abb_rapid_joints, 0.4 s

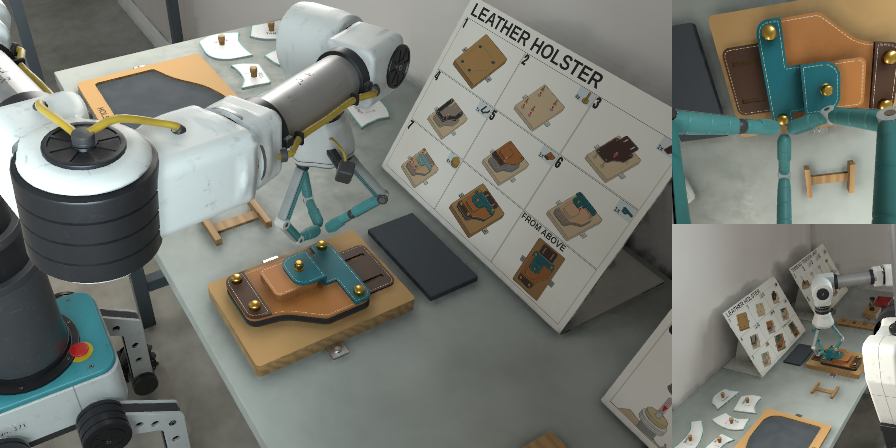R joints 74 84 -72 113 -95 86 66, 425 -385 52, 0 0 -100, -80 60 0, 9, tips 0 -11 168, 9 5 168, -8 5 168. Torso joints 248. Base. Camera 91 -1044 704, 36 67 -64, 88 -47 0
MoveAbsJ [74.2,83.7,-72.4,112.8,-94.8,86.0,65.6], vmax, fine, tool0;
g_MoveTo 8.6;
Set_thumb [0.0,-11.3,167.6];
Set_index [9.4,5.5,167.6];
Set_middle [-8.4,5.2,167.8];
Set_torso [248.2];
Set_base [0.0,0.0,0.0];

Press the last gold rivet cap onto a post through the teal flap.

MoveAbsJ [73.0,83.8,-72.1,112.7,-95.0,85.2,84.2], vmax, fine, tool0;
g_MoveTo 0.0;
Set_thumb [0.0,-3.0,167.7];
Set_index [2.3,0.8,167.6];
Set_middle [-2.1,1.0,167.8];
Set_base [0.0,0.1,0.0];
